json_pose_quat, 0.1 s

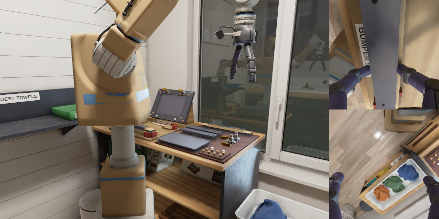R 404 -243 1281, 0 0 -100, 0 100 0, 126, tips 0 -74 146, 0 74 147. L 5 544 931, 12 -13 -98, 70 71 -1, 38, tips 0 27 146, 0 -27 146. Base. Camera 118 -907 1310, 7 98 -19, 100 -7 0
{"right": {"position": [0.404, -0.243, 1.281], "rotation": [0.001, -0.001, -1.000, 0.000], "gripper": 0.126, "thumb": [0.000, -0.074, 0.146], "index": [0.000, 0.074, 0.147]}, "left": {"position": [0.005, 0.544, 0.931], "rotation": [0.079, 0.377, 0.922, -0.037], "gripper": 0.038, "thumb": [0.000, 0.027, 0.146], "index": [0.000, -0.027, 0.146]}, "base": [0.000, 0.000, 0.000]}

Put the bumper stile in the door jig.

{"right": {"rotation": [0.002, -0.001, -1.000, 0.000]}, "left": {"position": [0.005, 0.545, 0.922], "rotation": [0.074, 0.379, 0.922, -0.034], "gripper": 0.023, "thumb": [0.000, 0.012, 0.141], "index": [0.000, -0.005, 0.139]}}
